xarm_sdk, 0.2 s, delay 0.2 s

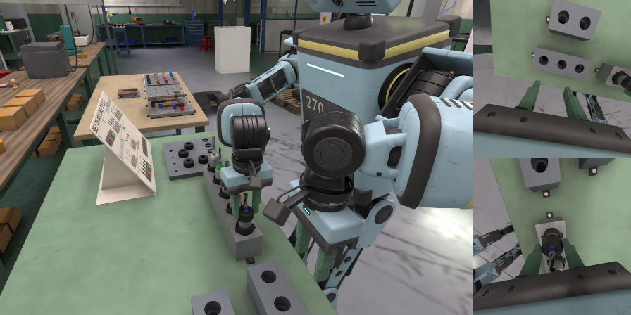R 399 160 975, 0 1 -100, 100 7 0, 41. L 378 401 1058, 0 0 -100, -1 -100 0, 46. Base. Camera 592 655 1413, -28 -83 -48, -95 32 1
right.set_servo_cartesian([399.0, 159.7, 974.6, 179.7, -0.3, 93.8])
right.set_gripper_position(316)
left.set_servo_cartesian([377.8, 401.0, 1058.0, -180.0, 0.0, -0.6])
left.set_gripper_position(358)
base.move(0.0, 0.0, 0.0)

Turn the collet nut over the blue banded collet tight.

right.set_servo_cartesian([399.0, 159.6, 974.6, 179.7, -0.3, 93.8])
right.set_gripper_position(416)
left.set_servo_cartesian([377.8, 401.1, 1057.5, -179.9, 0.0, -0.6])
base.move(-0.1, 0.1, 0.0)
